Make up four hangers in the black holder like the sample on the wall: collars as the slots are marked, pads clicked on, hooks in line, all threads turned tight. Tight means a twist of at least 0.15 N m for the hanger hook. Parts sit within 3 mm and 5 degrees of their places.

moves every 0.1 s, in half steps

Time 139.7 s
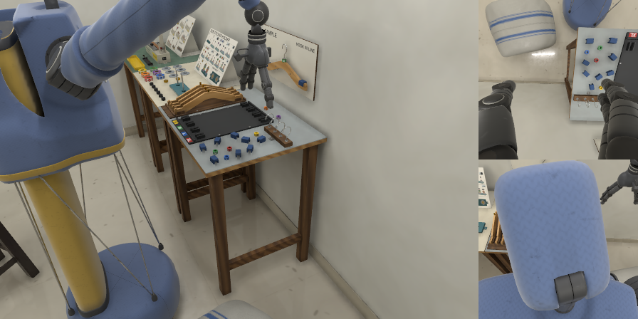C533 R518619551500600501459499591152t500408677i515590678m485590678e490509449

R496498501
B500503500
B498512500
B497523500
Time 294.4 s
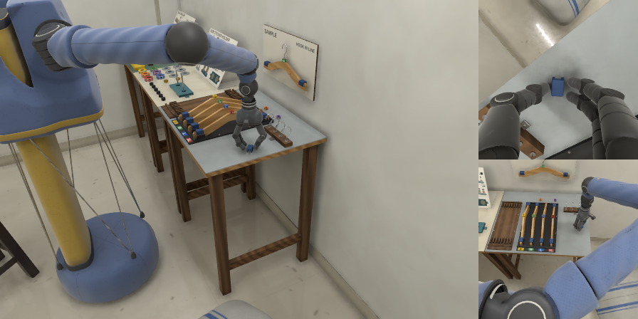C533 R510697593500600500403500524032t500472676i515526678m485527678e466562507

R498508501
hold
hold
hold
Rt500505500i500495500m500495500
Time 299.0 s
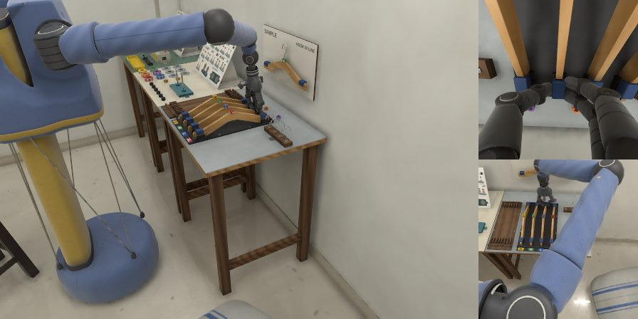C533 R521690676510599506457498590018t500480676i515520677m485520678e482567573

R493502498499500503500
R496502499496500508500
R499506503494500513500
R499510504494500513500
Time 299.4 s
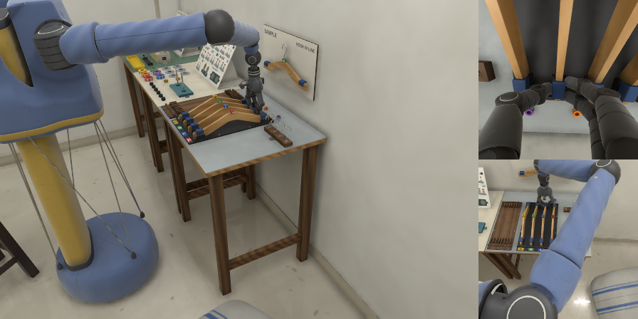C533 R521691676503600504457498590018t500480676i515520677m485520678e483568576

R501512502494500508500
R500514500
R498518501498500501500
R500518500
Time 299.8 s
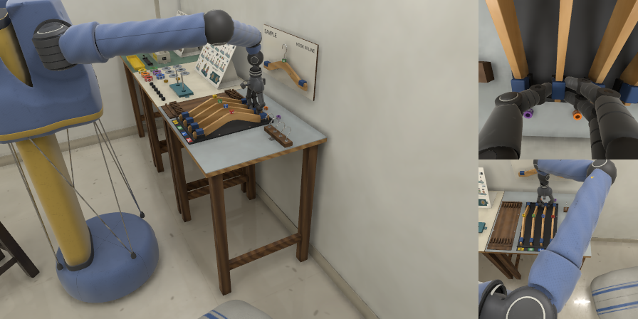C533 R521692676500600502457498590018t500480676i515520677m485520678e482569580

hold
R498510501
R498506501
R498500501
R498496501
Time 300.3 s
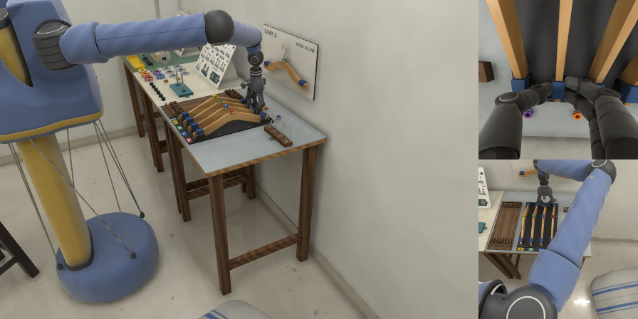C533 R521692676500600502457498590018t500480676i515520677m485520678e482569580

R498496501
hold
hold
Rt500509497i500493498m500492498
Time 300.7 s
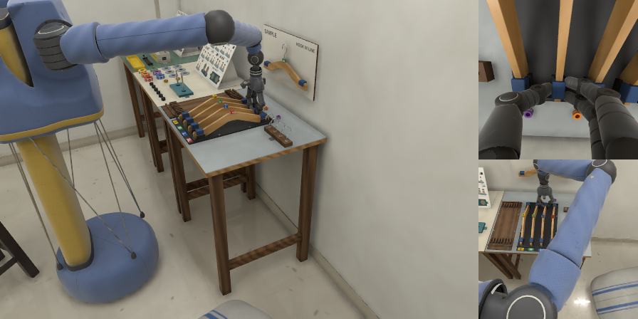C533 R521692676500600502457499590018t500480676i515520677m485520678e482569580

Rt500499500i500499500m500499500
Rt500499500i500501500m500501500
Rt500498500i500503500m500503500
Rt500497500i500504500m500504500
Rt500492500i500508500m500509500
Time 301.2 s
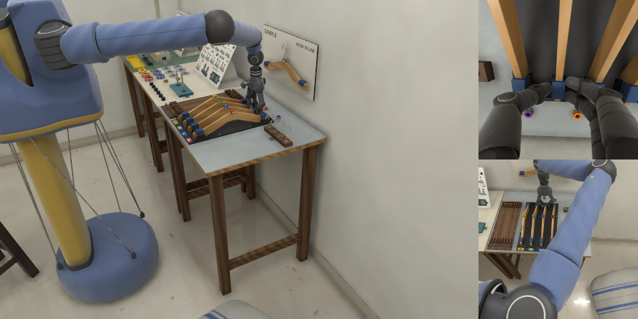C533 R521692676500600502457499590025t500476676i515523678m485523678e483569580

Rt500484500i500515500m500515500
hold
hold
hold
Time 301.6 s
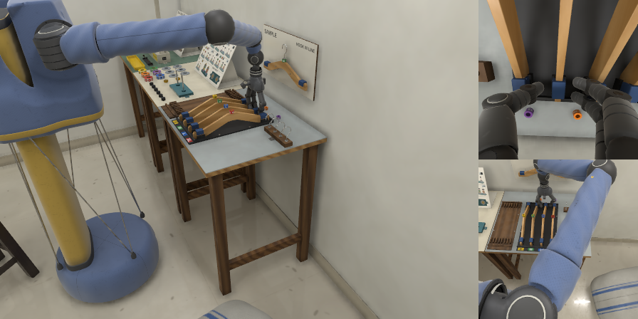C533 R521692676500600502457499590053t500461676i515537678m485537678e482568580

Ri500503500m500503499
hold
R498482501i500502501m500502500
R498456501
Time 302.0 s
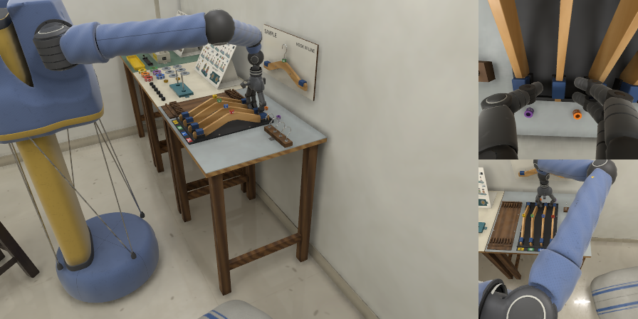C533 R521691676500600502457498590056t500460676i515539678m485539678e482568579

R501444489500488500500e497464491
R506454468498466501500i500499500m500499500
R514464449498446501500
R521472436498434501500
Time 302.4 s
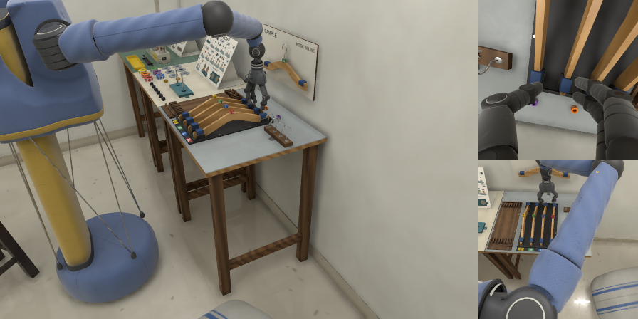C533 R523681670500600501438499578057t500460676i515539678m485539678e482560574

R524472433498430501500
R520474434498430501500e493464466
R520474434498430501500e492466463
R520474434500428500500e491468461
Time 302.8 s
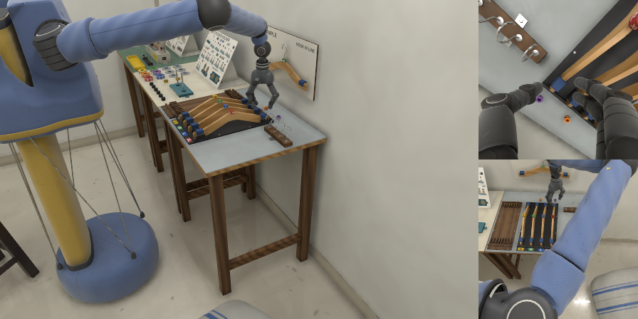C533 R528676655499600501407499536056t500460676i515539678m485539678e480551565

R520478434500432500500e490470465
R518480439497436499500
R515486451497446499500
R511494465500460500500
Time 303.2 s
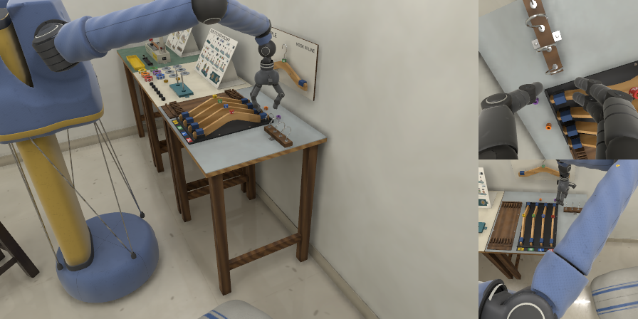C533 R532673642500600500401500490056t500460676i515539678m485539678e478545557

R505498477500474500500e501512485
Re504518494
R497498499
hold
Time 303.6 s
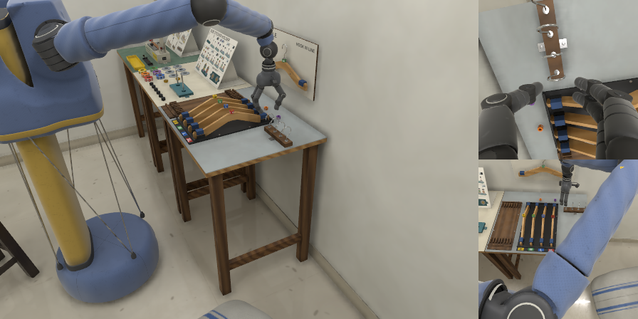C533 R534673639500600500402500478056t500460676i515539678m485539678e477545554

hold
R501512502
R504528501
R504536501
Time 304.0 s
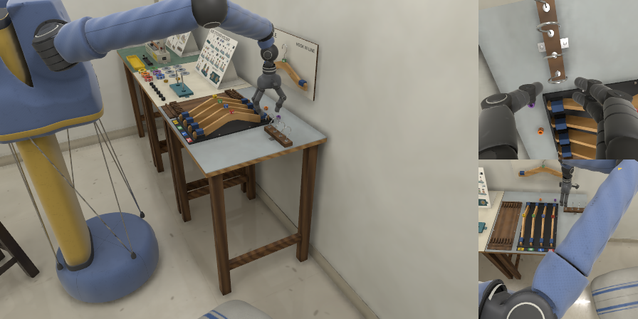C533 R534677639500600500402500478056t500460676i515539678m485539678e478548555

R500534500
R496530501
R496522501
R496512501
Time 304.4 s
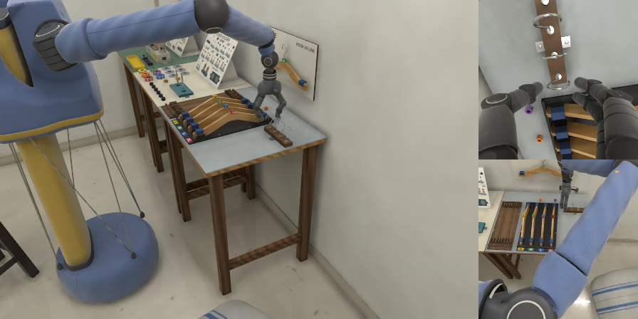C533 R535684639500600500402500478056t500460676i515539678m485539678e479552556

hold
hold
hold
R497496499500496500500t500508500i500491499m500492500
R497496499500494500500t500501500i500498499m500499500e502512499
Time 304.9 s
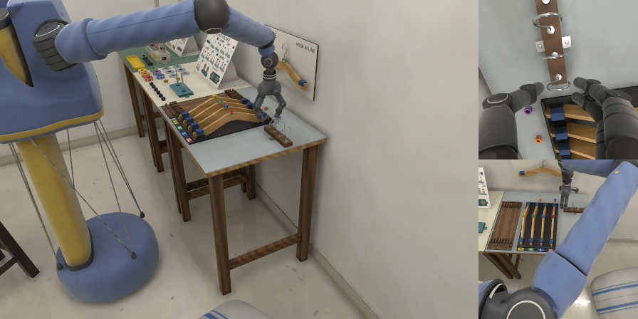C533 R535684639500600500403500477049t500464676i515535678m485535678e479552556

R497496499t500504499i500496499m500497499e503512501
Rt500505500i500496500m500495500e503512503
Rt500504500m500496500
Rt500504501i500496501m500496501
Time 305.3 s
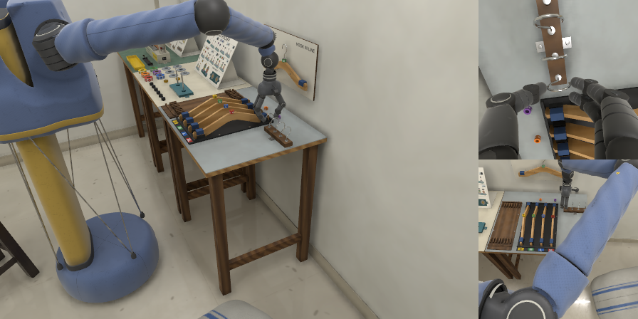C533 R535684639500600500403500476042t500467676i515532678m485532678e479553555

Rt500499500i500501500m500501500
R498496501t500503499i500498499m500499499
Rt500504499i500497499m500498499
hold
Rm500498500
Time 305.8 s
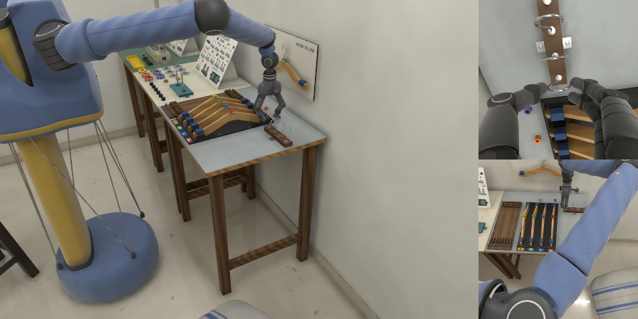C533 R535684639500600500403500476039t500469676i515532678m485529677e479553555

Ri500496499m500498500
R496494501i500495499
R496486501t500503499
R498480501
R498476501
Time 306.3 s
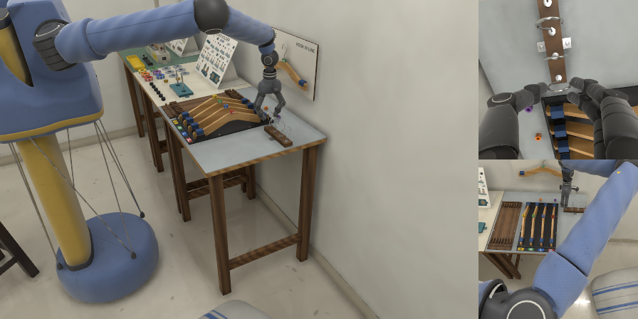C533 R535681639500600500403500476038t500469676i515532678m485528677e479552555

R494474502
R484466510
R473460520
R453458537500504500500
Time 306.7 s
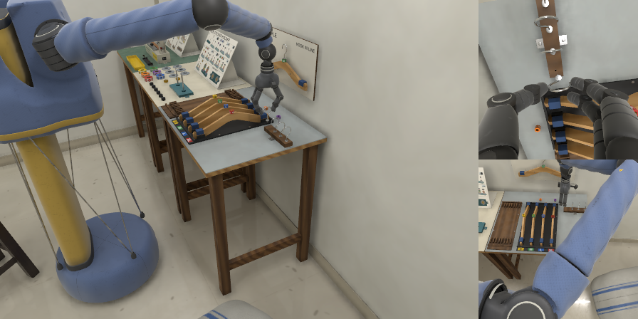C533 R531675641500600500403500476038t500469676i515532678m485528677e478549554

R433456552498506501500
R420460563498506501500e499482528
R417464566500504500500e498480532
R414466565500506500500
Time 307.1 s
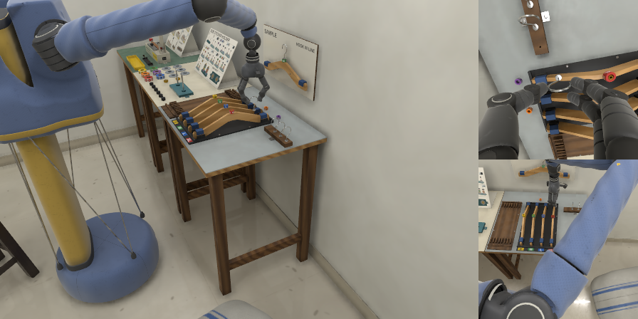C533 R515667655501600500402501480038t500469676i515532678m485528677e478544558

R414464565499506503500
R415464567499506503500
R417466566501506502500e498486545
R415466567501506502500e497484547
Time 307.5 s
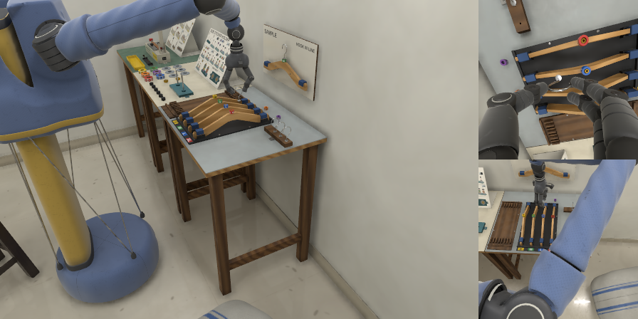C533 R497660669500600500401500485038t500469676i515532678m485528677e477540567

R415466567501504502500e498486549
R415464567500506500500e490468558
R416466564500506500500e482452565
R420468563501504502500e484464558
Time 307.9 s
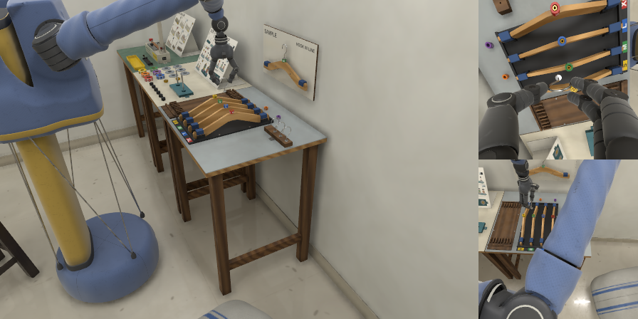C533 R479653683500600500401500489038t500469676i515532678m485528677e475532579

R426474556501504502500e490484552
R443486542501504502500
R458494533501504502500
R477498518
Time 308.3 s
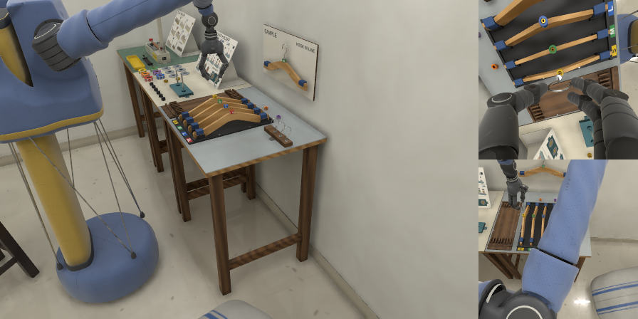C533 R468650692500600500400500492038t500469676i515532678m485528677e473529589

hold
hold
hold
R496512501499498503500
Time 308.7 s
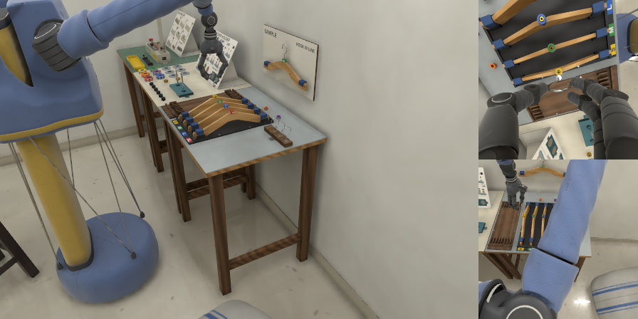C533 R468650692499600500400499492038t500469676i515532678m485528677e473529589

R496526501
R498532501499500503500
R497524499499500503500
R496520499
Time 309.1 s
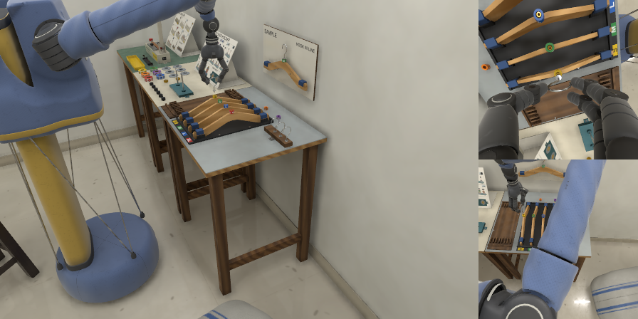C533 R468657692497600499400497491038t500469676i515532678m485528677e474534591

R496514499
R498510501
R498506501
R498504501
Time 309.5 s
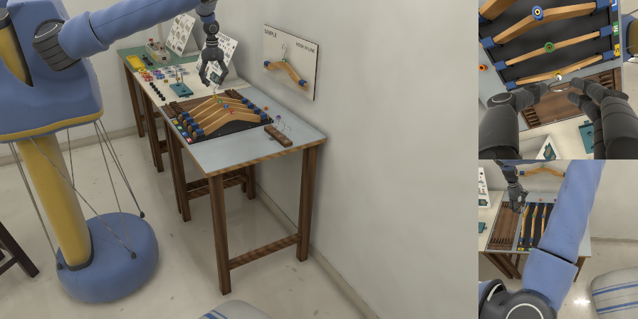C533 R468660692497600499400497491038t500469676i515532678m485528677e475536591

R498502501
R496502501
R496504501
hold
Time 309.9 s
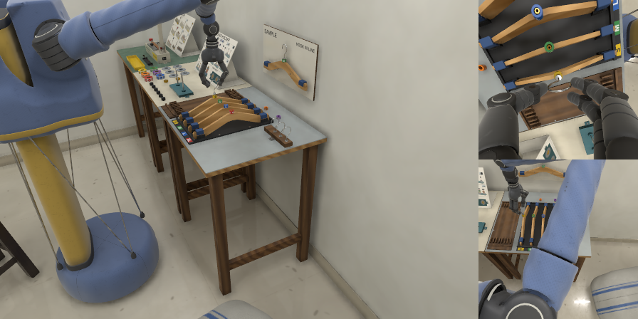C533 R468661692497600499400497491038t500469676i515532678m485528677e475536591

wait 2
Rt500501500i500497500
Rt500501500i500499500
Rt500498500i500502500m500502500
Rt500498500
Rm500502500
hold
R498490501t500499500m500502500
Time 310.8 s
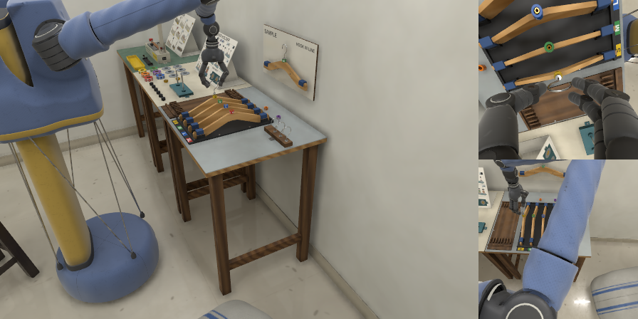C533 R468661692497600499400497491042t500467676i515534678m485530677e475537591

R498476501t500498500m500503500e495484497
R494464502501492497500
R491458503503480495500m500502500
R492464503503478495500m500501500
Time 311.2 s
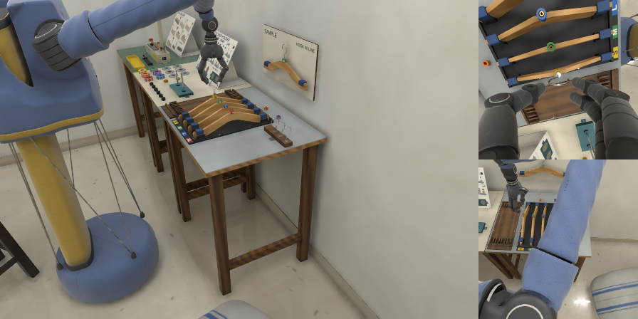C533 R467655692499600500401499484046t500465676i515534678m485533677e473531590

R496480501m500500501
hold
hold
hold
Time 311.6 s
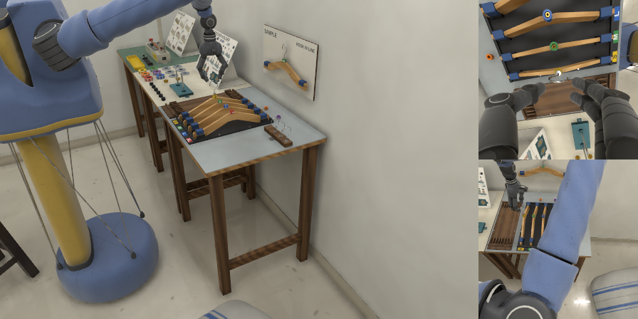C533 R467652692500600500402500479046t500465676i515534678m485533678e473530590

R496498501499492498500t500507500i500492500m500492500
R494498500499482498500t500511500i500488500m500488500
R494498500500480500500t500511500i500488500m500489500
R496498501500480500500t500505499i500496499m500495499
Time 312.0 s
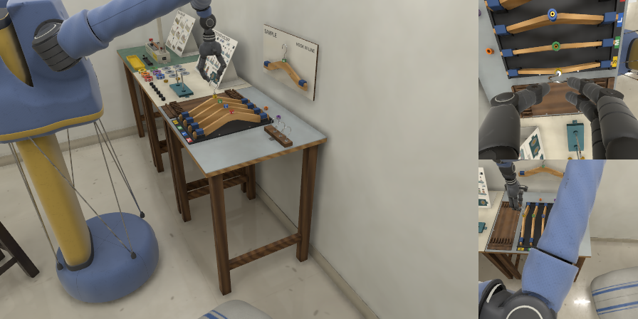C533 R467653692500600500405500470026t500475676i515524678m485523678e472529590

R498496501500480500500t500501501i500498500m500497500
R496496501500480500500t500505499i500496499m500495499
R494498500500480500500t500513496i500490497m500490497
R494500500500476500500t500502500i500499500m500498500e497494503
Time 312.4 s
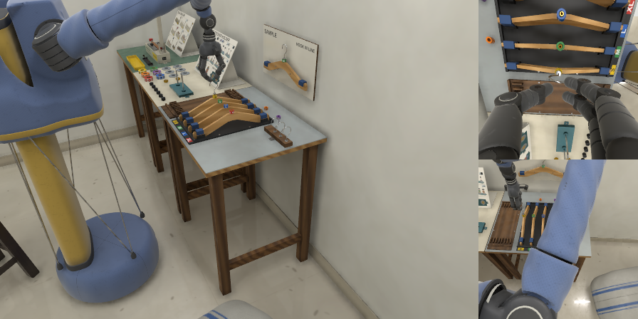C533 R467653692500600500410500456013t500482675i515518677m485517677e472528590

R494506500500460500500t500496502m500504501
R494516500500448500500i500504502
R496528501500462500500i500502501
R498532501500494500500
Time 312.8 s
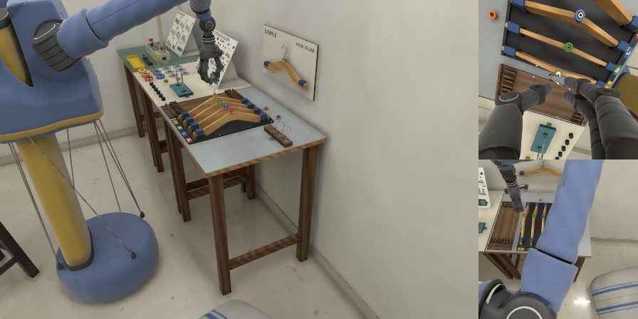C533 R466656692500600500427500431019t500478677i515520678m485520678e472528592

R501524502500540500500e510528505
R503510503500580500500e512530498
R503500503499598498500e513534496
R503498501499600498500
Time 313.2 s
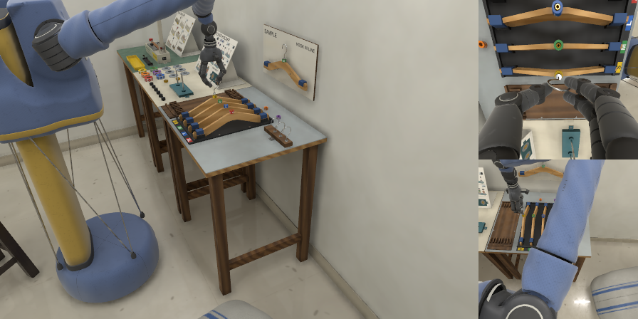C533 R467660692500600500404500473020t500478677i515520678m485521678e474533592

R503500501499602498500e513536494
R504498501500600500500
R504498499500602500500e510530492
R503498497499600498500
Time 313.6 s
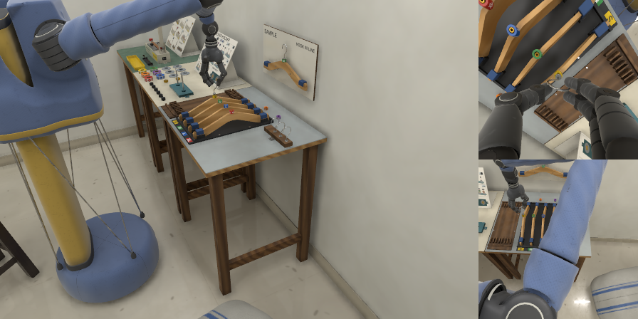C533 R469660692499600500411499546020t500478677i515520678m485521678e476540590

R501498497499600498500
R501498497500602500500e511534488
R501498496502600499500
R498498494499598498500e507522489
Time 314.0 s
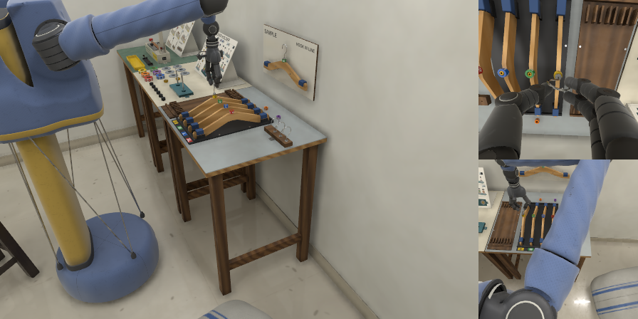C533 R470660691500600500466500594020t500478677i515520678m485521678e478546587

R498498494499598498500i500501500
R497498497499598498500
R494498496500596500500e507526489
R494498496500594500500e501500496
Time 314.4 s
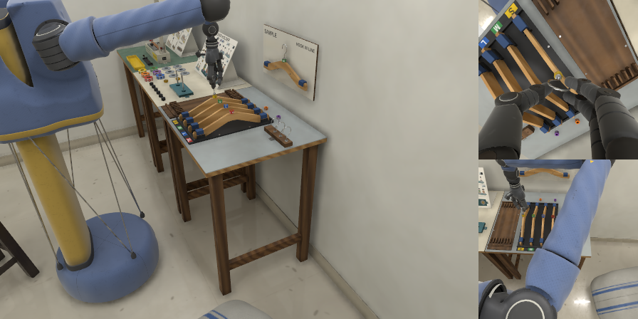C533 R469660689500600500537500593020t500478677i515521678m485521678e479550585

R494498494500592500500e497484497
R492496496499582498500i500500501e499490496
R496490499500530500500e491464503
R501482502500470500500t500500499e475416513
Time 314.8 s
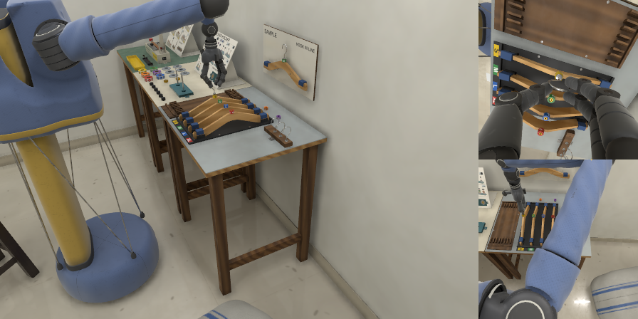C533 R469660688500600500577500564020t500478677i515521679m485521678e478545586

R501466504500444500500e472412511
R499454503500442500500t500499500i500500499e480442503
R499466504501432502500t500500501e487466500
R502486506501416502500e490476508
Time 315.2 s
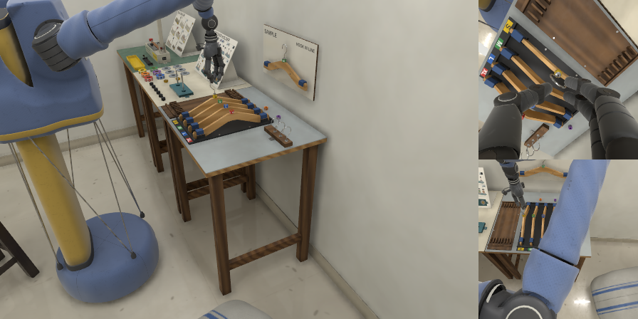C533 R469653689500600500541500591021t500478676i515521678m485521678e473530587

R500498506500408500500e490480514
R497498509500410500500
R496496508500412500500e497496509
R496496506500412500500
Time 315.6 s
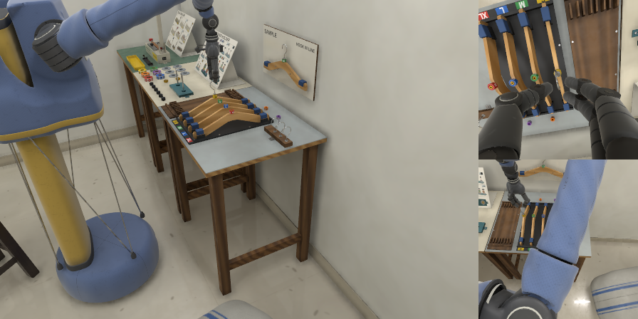C533 R470653691500600500475500597020t500478677i515521678m485521678e471526590

R493498504500406500500
R494498506498400501500e487476519
R492498507498400501500e485472520
R492496507500400500500e484472516
